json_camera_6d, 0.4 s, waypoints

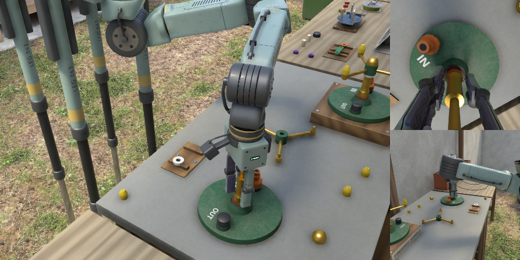R 94 125 773, 1 82 58, 32 55 -77, 35. Base. Camera 612, 0 -81 -58
{"arm": {"position": [0.094, 0.125, 0.773], "rotation": [0.948, -0.189, 0.257, 0.319, 0.547, -0.774], "gripper": 0.035}, "base": [0.000, 0.000, 0.000]}

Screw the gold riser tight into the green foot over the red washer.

{"arm": {"position": [0.093, 0.125, 0.773], "rotation": [0.948, -0.189, 0.257, 0.319, 0.547, -0.774], "gripper": 0.000}, "base": [0.000, 0.000, 0.000]}
